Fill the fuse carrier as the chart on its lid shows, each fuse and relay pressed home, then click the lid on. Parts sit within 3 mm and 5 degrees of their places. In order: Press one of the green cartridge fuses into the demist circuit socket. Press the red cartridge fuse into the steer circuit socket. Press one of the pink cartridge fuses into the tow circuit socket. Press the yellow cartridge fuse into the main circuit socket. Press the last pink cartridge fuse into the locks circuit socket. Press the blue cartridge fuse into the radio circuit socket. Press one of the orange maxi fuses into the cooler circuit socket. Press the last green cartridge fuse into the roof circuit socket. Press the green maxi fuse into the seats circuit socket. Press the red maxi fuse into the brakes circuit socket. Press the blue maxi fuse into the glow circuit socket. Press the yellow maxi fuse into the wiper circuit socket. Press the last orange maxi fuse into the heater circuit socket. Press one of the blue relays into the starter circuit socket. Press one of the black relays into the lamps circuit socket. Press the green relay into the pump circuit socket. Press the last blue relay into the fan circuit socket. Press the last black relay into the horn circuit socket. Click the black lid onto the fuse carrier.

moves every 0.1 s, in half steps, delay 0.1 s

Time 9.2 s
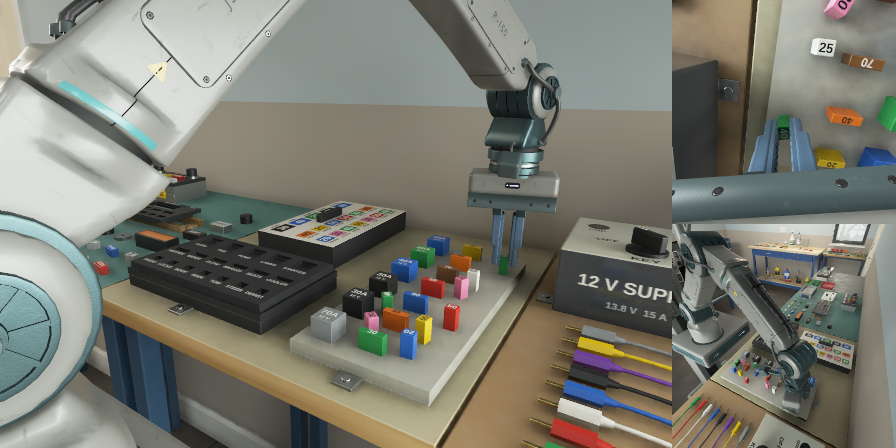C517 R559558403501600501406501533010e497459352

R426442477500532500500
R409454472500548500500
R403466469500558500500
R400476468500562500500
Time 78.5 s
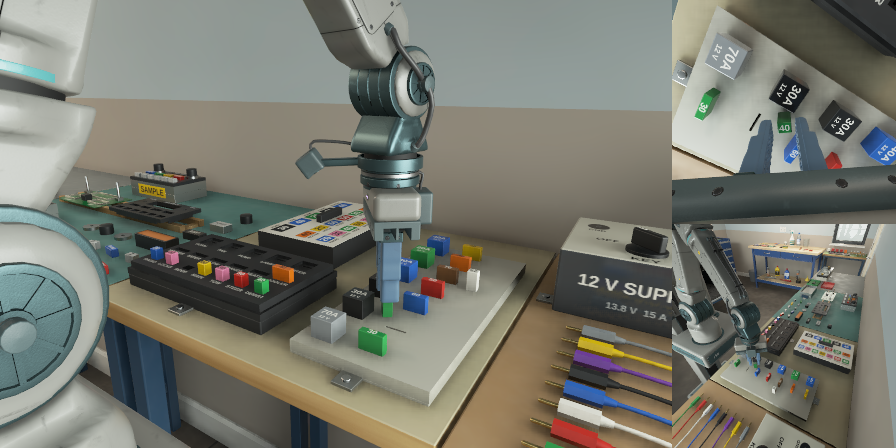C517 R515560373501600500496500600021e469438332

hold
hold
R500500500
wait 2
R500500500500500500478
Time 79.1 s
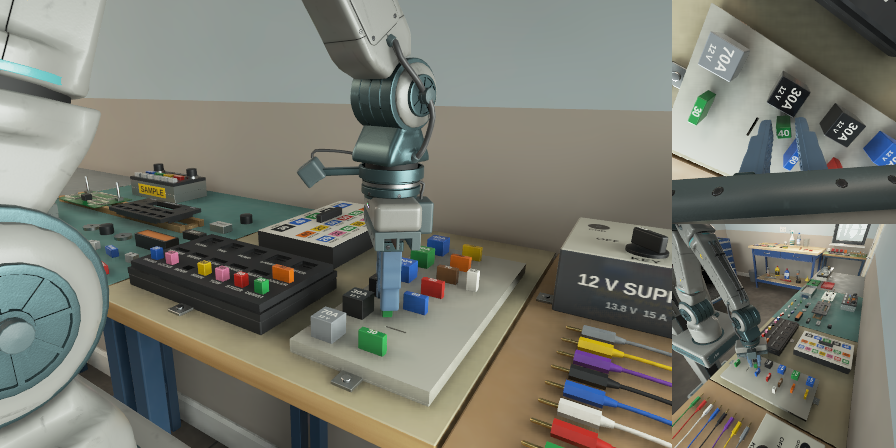C517 R515561373501600501496499600021e470439333

hold
R500502500
hold
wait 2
R500482500
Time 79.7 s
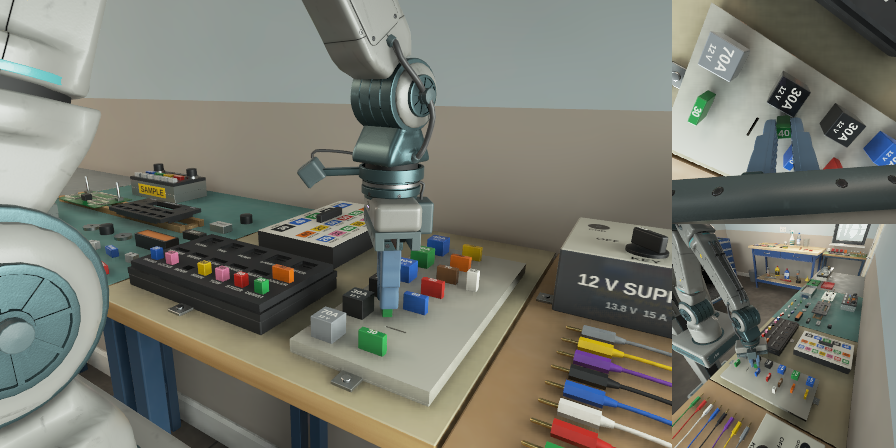C517 R515561373501600501496499600012e470439333

R500462500500498500500
R497450499500484500500
R494452501500466500500
R489454504500448500500
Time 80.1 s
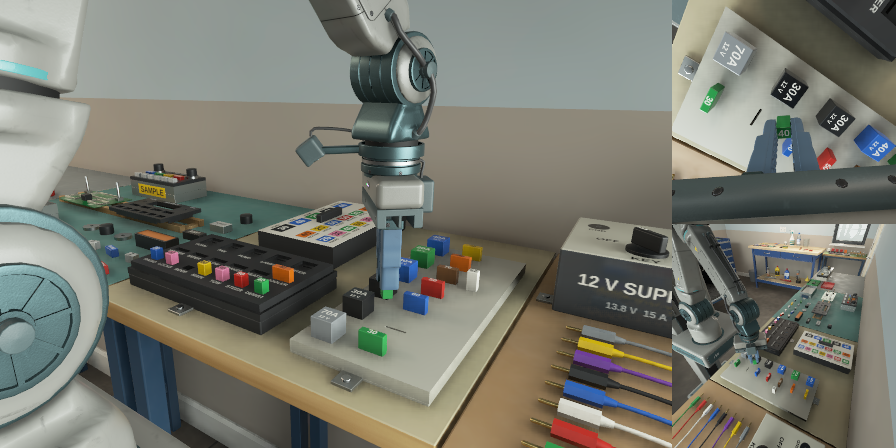C517 R515553373501600501485499599012e467437327

R482456508500438500500
R473460509500434500500
R468464512498432501500
R463470512497432499500
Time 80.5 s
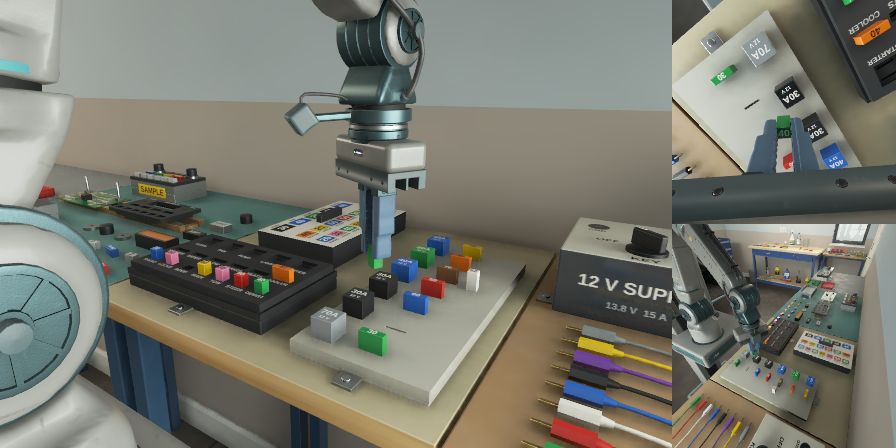C517 R510545375501600501444500583012e462435322

R461474513500432500500
R459478513500432500500
R457480514500434500500
R456484517500434500500
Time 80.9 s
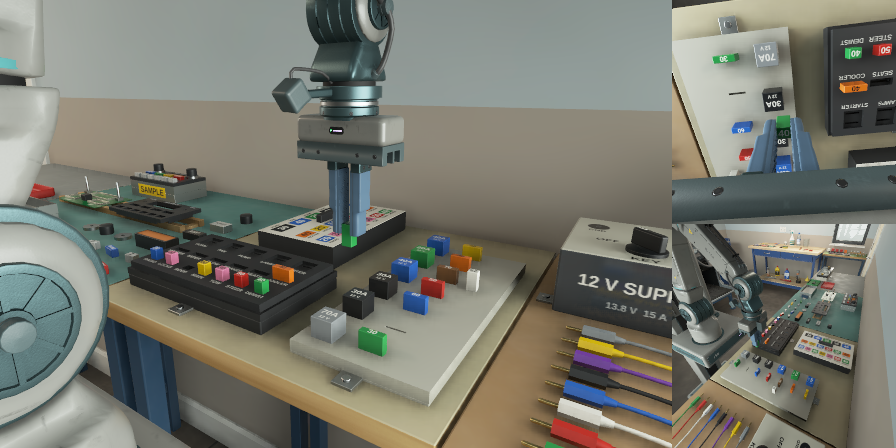C517 R502540378501600501412501548012e458434318

R455486518498432501500
R455488518498432501500
R454490516500432500500
R455492515501434502500
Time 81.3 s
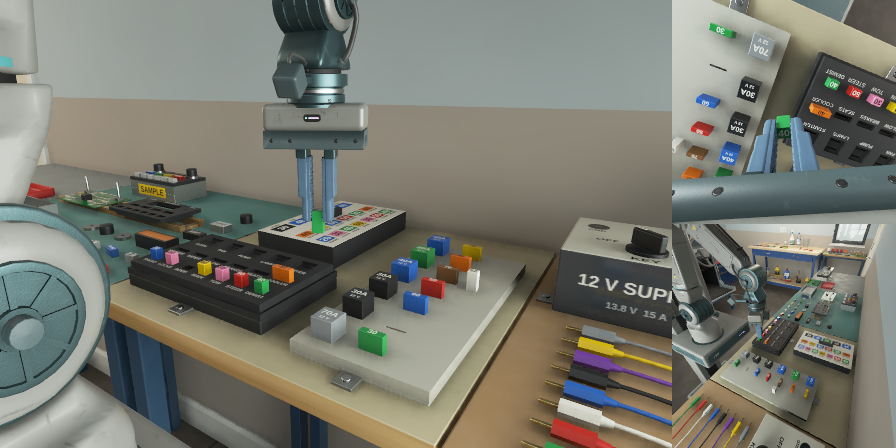C517 R493538381501600500400501503012e455434316

R455494515501434502500
R455496518500432500500
R452498517500432500500
R452498517500432500500
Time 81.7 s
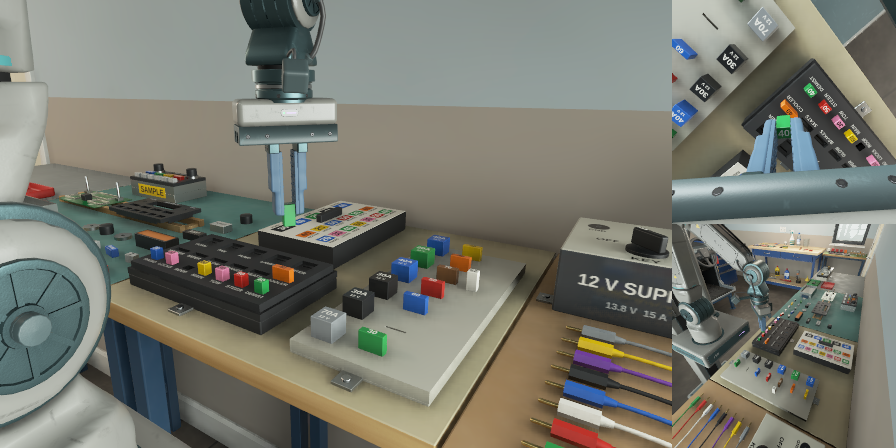C517 R483537384501600501410501457012e453433315

R455500518501434502500
R455502518500434500500
R454504516500434500500
R454506516500432500500
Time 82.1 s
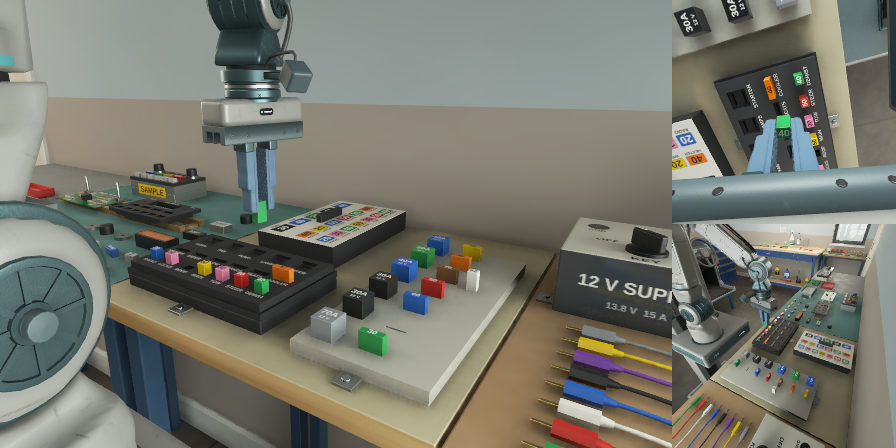C517 R474537388500600501439501421012e452433315

R454508516501432502500
R455510515500432500500
R455512515500432500500
R456516517500434500500
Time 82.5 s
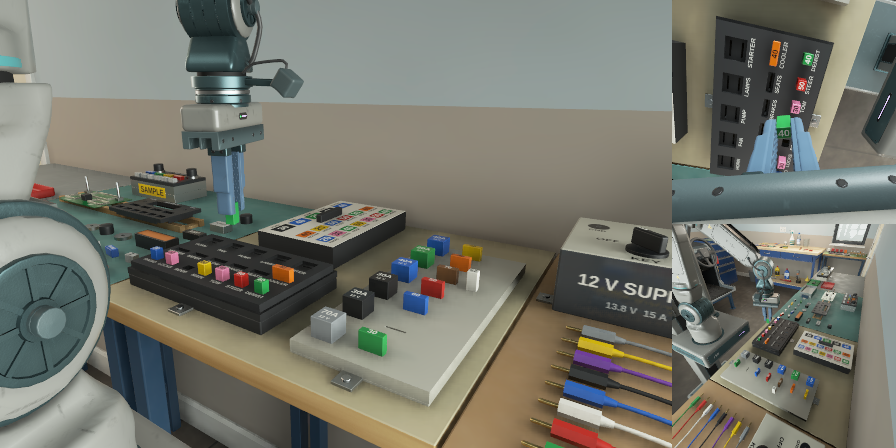C517 R465539391500600501482501402012e452434317

R456518517501434502500
R458520516500432500500
R459524513500432500500
R463528512500434500500
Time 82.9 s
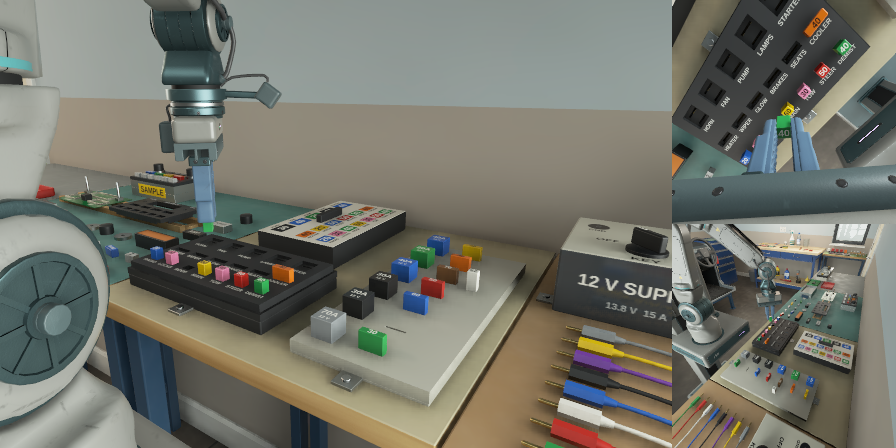C517 R456543394500600501528501404012e453434322

R468532512500434500500
R471536510500432500500
R477540509500434500500
R485540506501442502500
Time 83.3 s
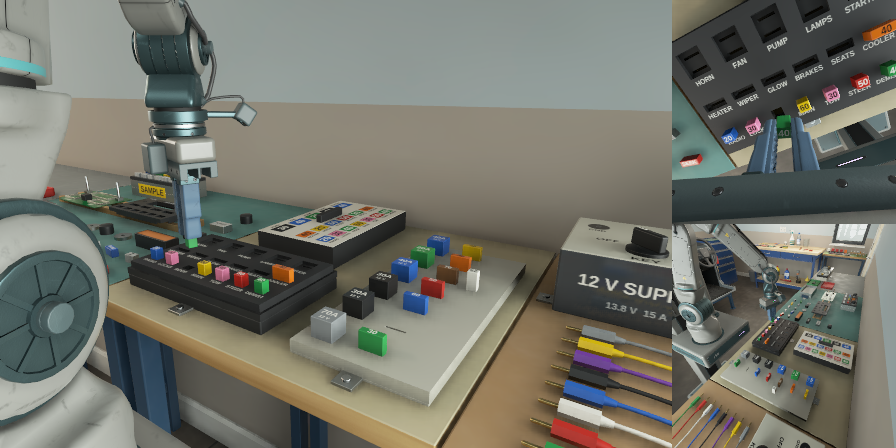C517 R450550396500600500568500427012e454436329

R492534502501456502500
R497520499500474500500
R500508500500488500500
R500502500
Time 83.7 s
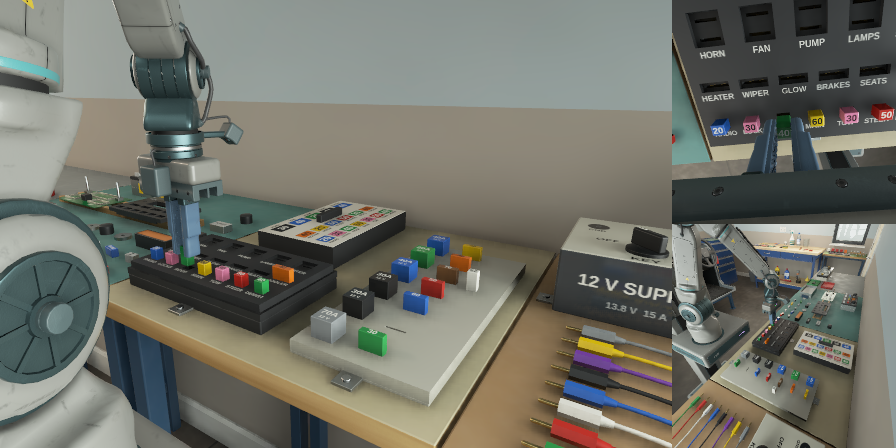C517 R449555397500600500583501444012e455437332

hold
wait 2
R500502500
R500504500
R500508500
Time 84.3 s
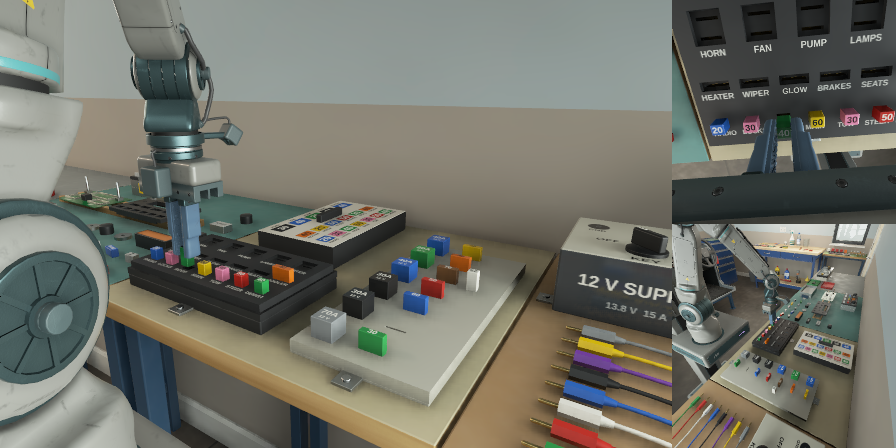C517 R449555397499600501583501444012e455437333

R500510500
R500510500
R500506500
R500504500
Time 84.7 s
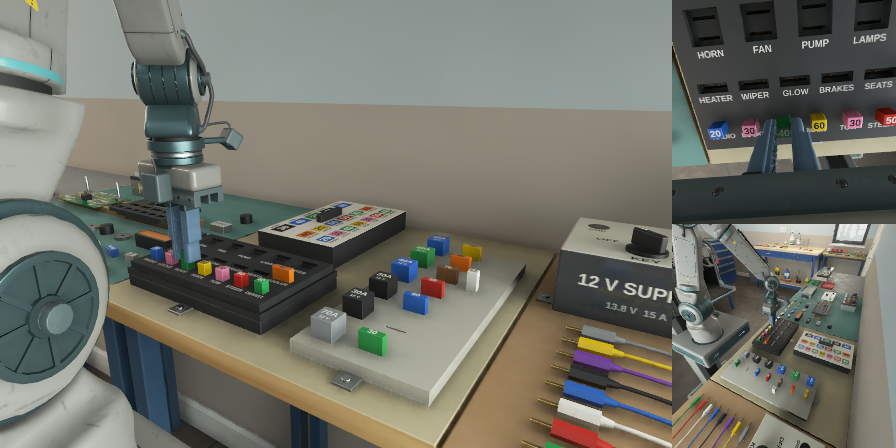C517 R449557397499600501583501444012e456437334

hold
hold
hold
R499508498
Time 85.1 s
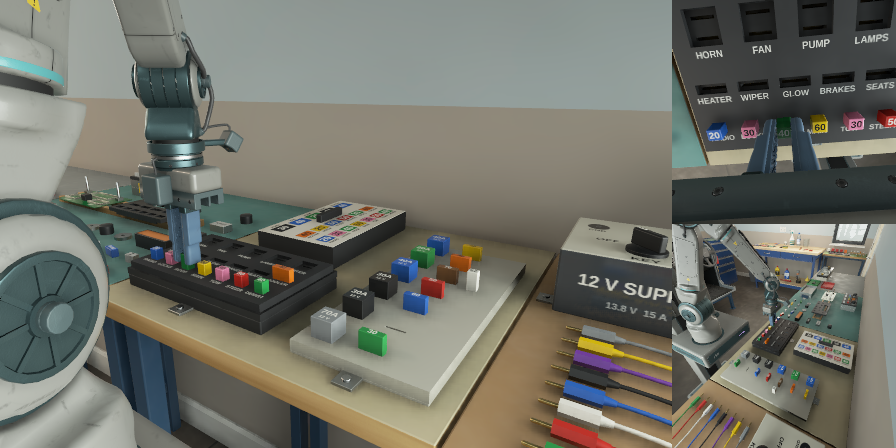C517 R449558397499600501583501444012e456437335

R499516498
R500520500
R500520500
R500522500500500500500
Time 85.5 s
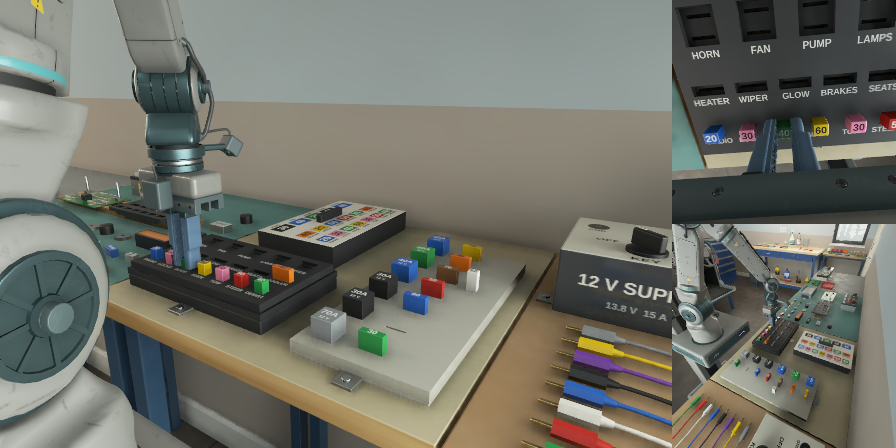C517 R449559397500600501583501444012e456438336

R500524500
R500526500
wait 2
R500514500
R499506498500500500500
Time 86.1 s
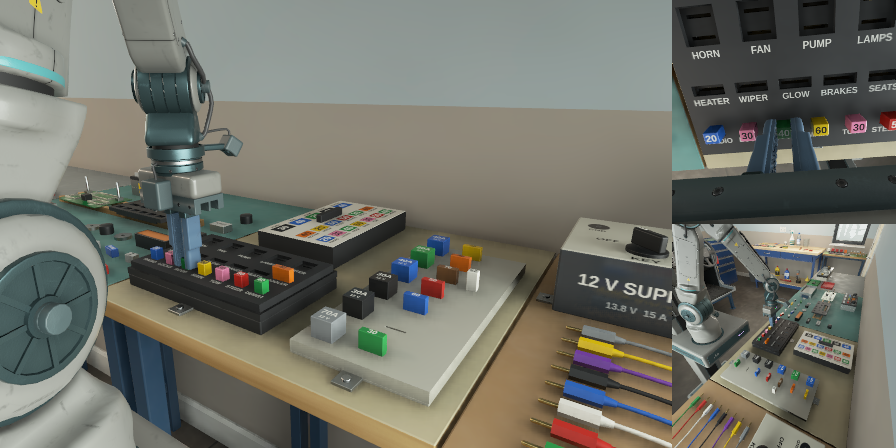C517 R449559397500600501583500444012e456438336

R499500498
R499498498
R500496500
hold
hold
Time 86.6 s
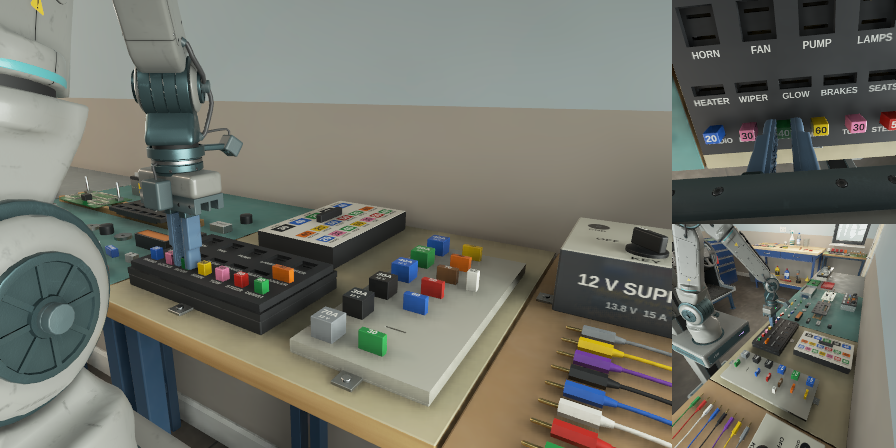C517 R449559397500600500583500444012e456438336

R500496500500500500510
R500498500
hold
hold
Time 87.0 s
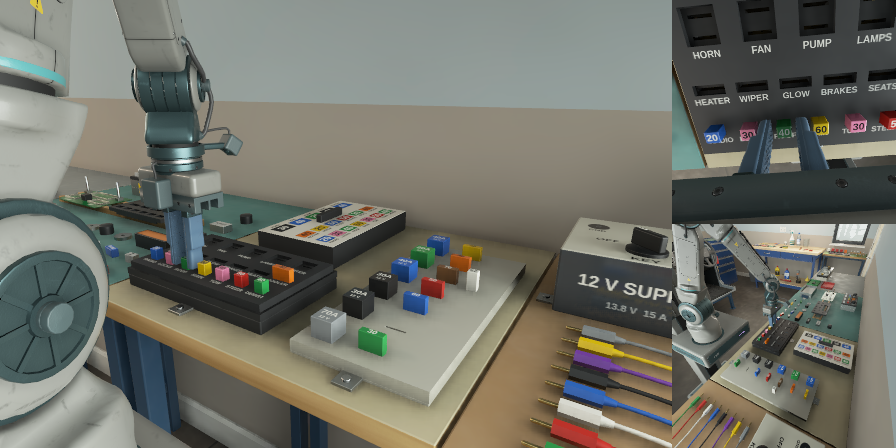C517 R449559397500600500583500444022e456438335

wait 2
R499484498
R499468498500502500500
R503458498502518499500
R507460496500536500500
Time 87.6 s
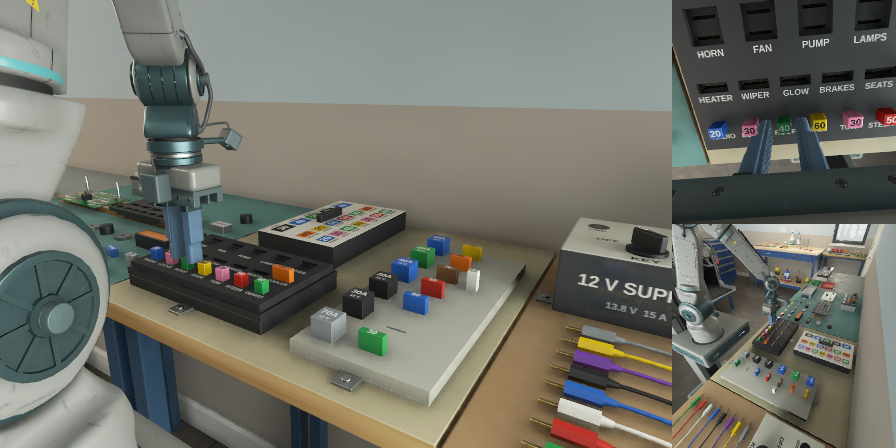C517 R449555397500600501582500443022e455436331

R512462493500554500500
R518466487500564500500
R522470482500568500500
R527476479500570500500
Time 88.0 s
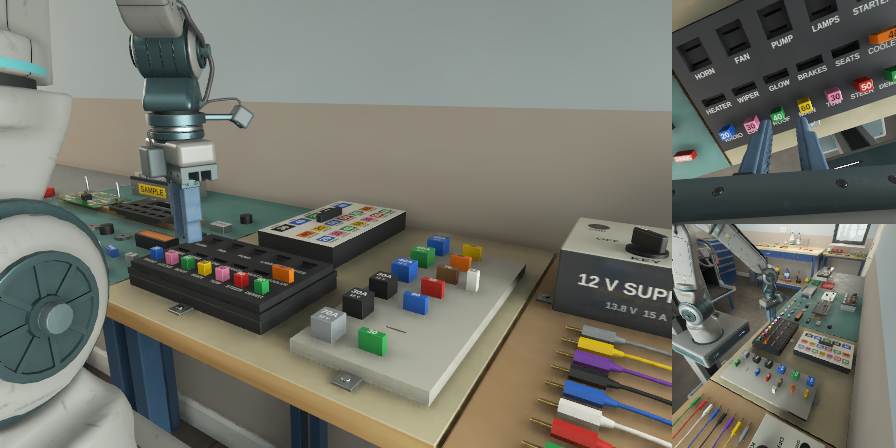C517 R452548395500600501555501416022e453435324

R530480480500570500500
R531486477500570500500
R533488478500570500500
R534492475500570500500
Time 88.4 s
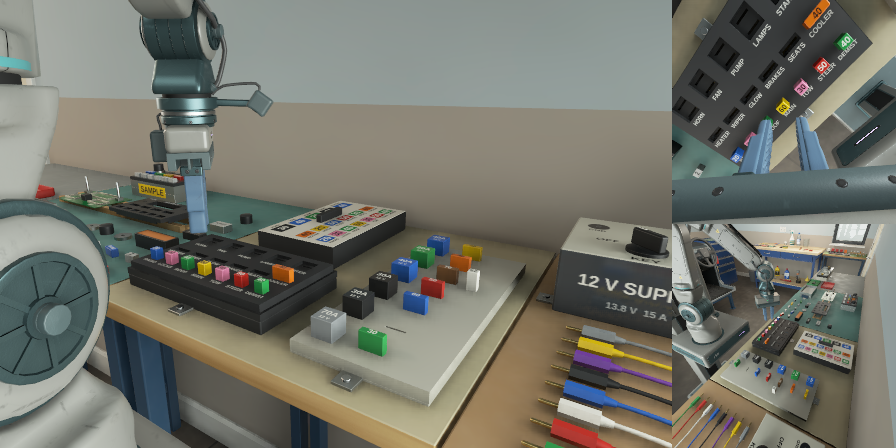C517 R458544390500600501509501400022e452434318

R535492477500570500500
R534494475498570501500
R534496475498570501500
R534498475500570500500
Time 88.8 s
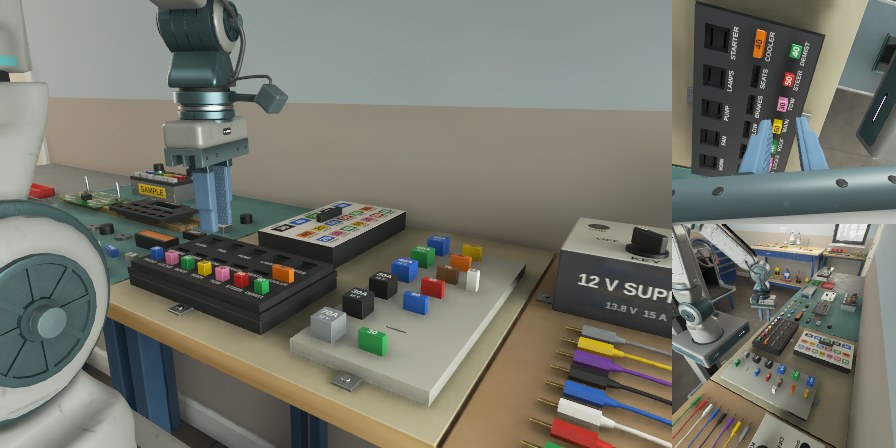C517 R465542386500600501461501408022e451433314

R534500475500568500500
R535500477500568500494
R534502475500570500500
R534502475499570498500
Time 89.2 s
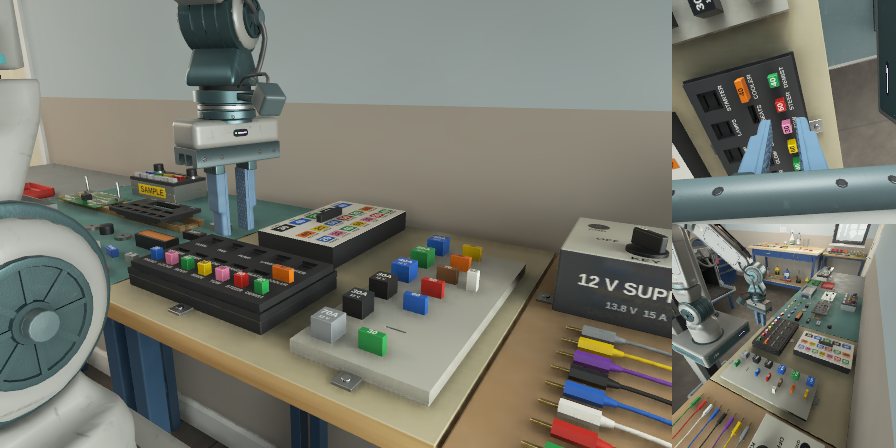C517 R472542381500600501423501436016e451433311

R534504475500570500500
R535504477500570500500
R535506477500570500500
R534504475500570500500
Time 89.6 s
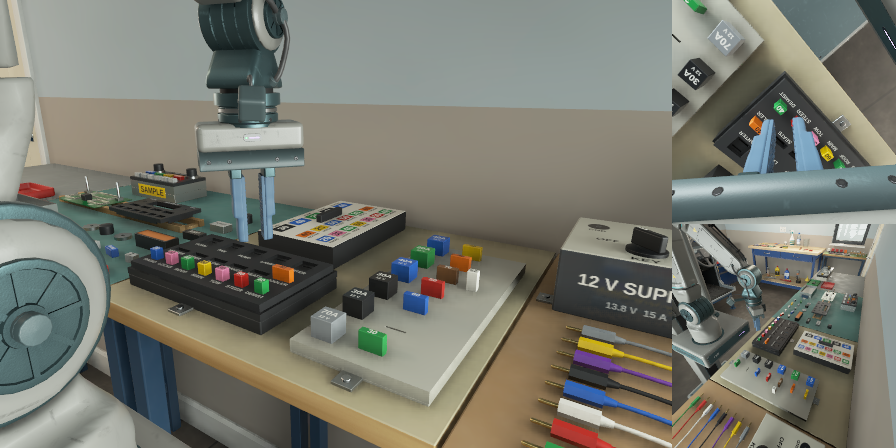C517 R478543376500600501402500480016e450433310

R534506475500570500500
R534506475500570500500
R535508477500570500500
R535508477500570500500
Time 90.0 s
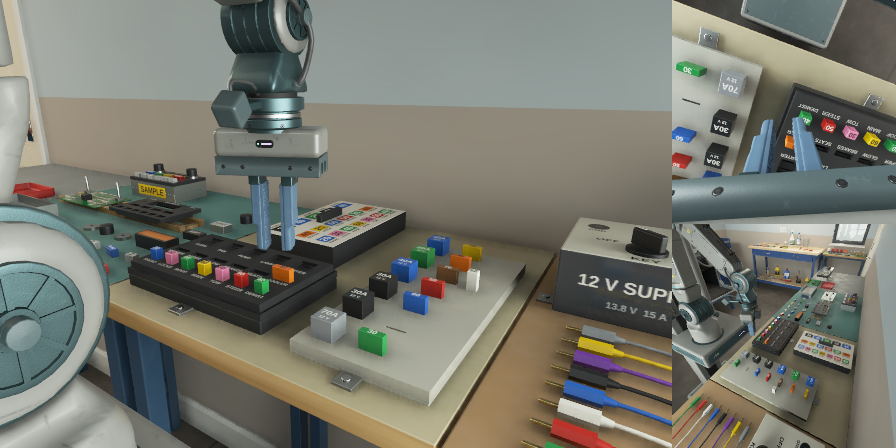C517 R485544371500600501404500529016e451433309

R532510476500570500500
R532510476500570500500
R532510476500570500500
R535510477500570500500
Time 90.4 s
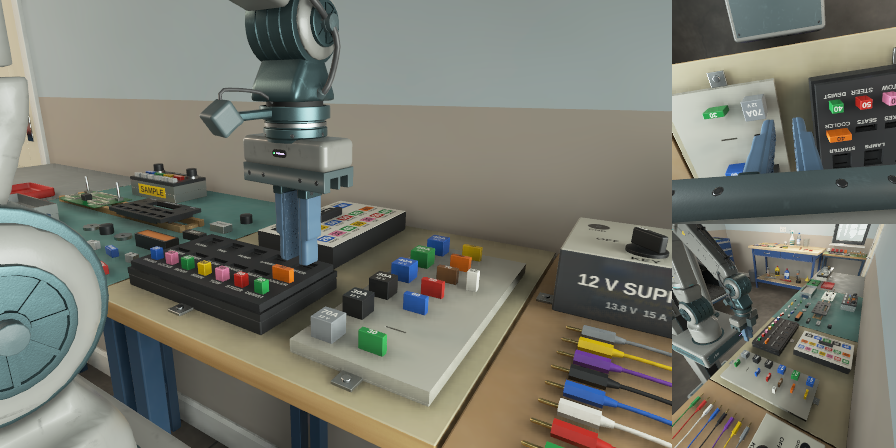C517 R492546366500600501429499571016e452433310

R532512476500568500500
R532512476500568500500
R532512476500570500500
R533514478500570500500
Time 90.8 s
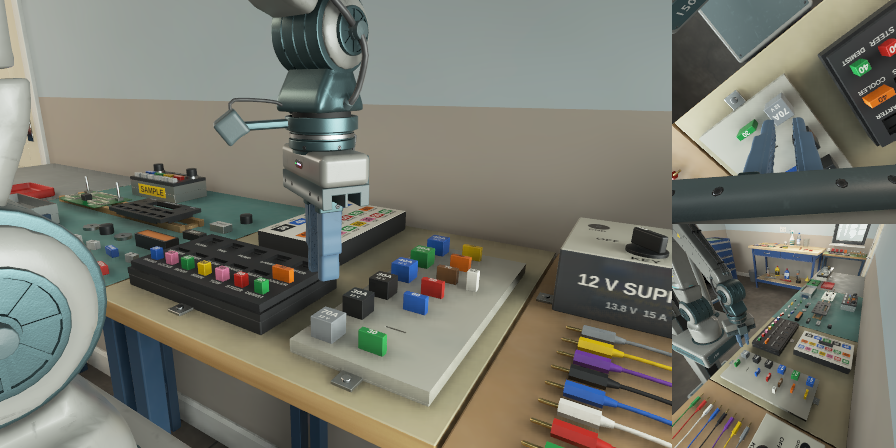C517 R499548361500600501470499595016e454433311

R532516479498570501500
R531516477500570500500
R529518478499570498500
R529520478499568498500
